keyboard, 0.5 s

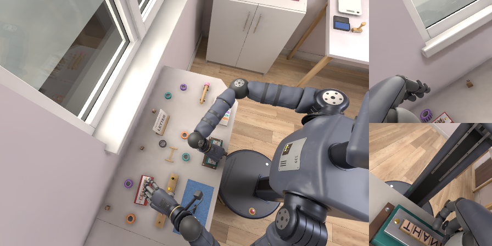R 138 912 191, 1 100 1, 95 0 -31, 26, tips 17 19 107, 17 73 108, 7 45 63, -10 43 56, -22 41 51. L -119 787 15, -22 91 36, 83 37 -42, 96, tips 15 12 123, 21 -106 124, 4 -106 125, -13 -107 122, -28 -104 102. Base. Camera 1720, -2 93 37, 100 2 0

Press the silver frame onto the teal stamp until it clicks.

R> r2 x1 thumb 0 2 0 index 0 1 0 middle 0 -1 11 ring 0 -3 8 little 0 -2 6
